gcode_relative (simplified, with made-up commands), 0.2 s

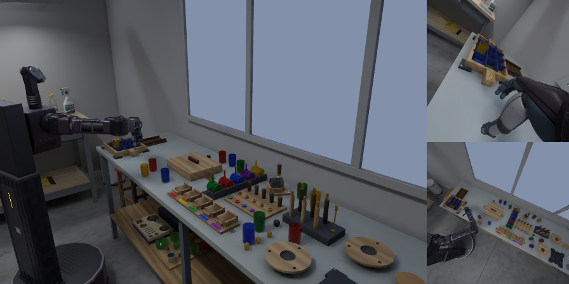R 502 -222 118, 0 0 -100, 73 68 0, 58, tips 13 4 105, 20 74 105, 5 75 105, -8 33 56, -18 32 50. Base. Camera -758 -1655 732, 79 53 -31, 55 -83 -2

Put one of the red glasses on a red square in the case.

G91 G1 X-10.8 Y-43.6 Z1.9 A-0.1 B0.0 C3.0 S58.7
